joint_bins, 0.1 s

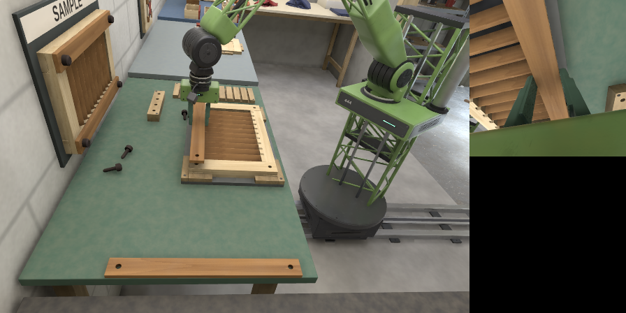R joints 8 45 94 0 41 113, 911 -125 64, 0 0 -100, 86 -52 0, 39. Torso joints 608. Base. Camera 1335 584 564, -51 -61 -60, -81 57 11

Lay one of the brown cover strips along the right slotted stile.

128 129 127 128 128 128 0 128 128 128 128
